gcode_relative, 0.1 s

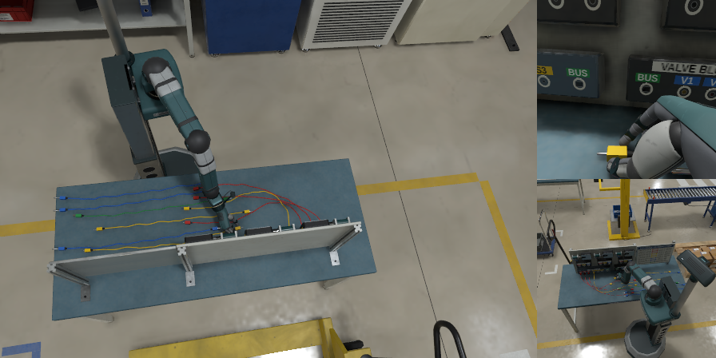R 245 -588 896, 55 -31 -78, -40 -91 8, 10, tips 16 29 124, 16 64 126, 6 43 75. Base. Camera 38 -1050 2802, 21 32 -92, 95 -30 11

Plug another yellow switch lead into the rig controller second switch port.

G91 G1 X0.0 Y0.0 Z0.0 A0.0 B0.0 C0.0 S8.5
M100 (thumb) -0.1 3.0 -0.1
M100 (index) 0.0 -3.2 0.0
